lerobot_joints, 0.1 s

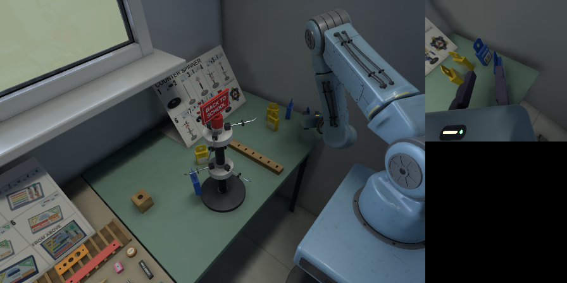R joints 33 70 -13 134 141 122 -24, 402 -344 112, 70 -67 -26, -70 -71 -7, 37. Torso joints 574. Base. Camera 126 475 738, 54 -49 -69, -73 -68 -8
{"j1.pos": 33.2, "j2.pos": 70.4, "j3.pos": -12.9, "j4.pos": 134.3, "j5.pos": 140.8, "j6.pos": 121.6, "j7.pos": -24.2, "grip.pos": 52, "t1.pos": 573.8, "forward.pos": 0.0, "left.pos": 0.0, "turn_left.pos": 0.0}

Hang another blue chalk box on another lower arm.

{"j1.pos": 31.2, "j2.pos": 74.5, "j3.pos": -12.0, "j4.pos": 131.0, "j5.pos": 147.5, "j6.pos": 127.2, "j7.pos": -27.7, "grip.pos": 52, "t1.pos": 573.9, "forward.pos": 0.0, "left.pos": 0.1, "turn_left.pos": 0.0}
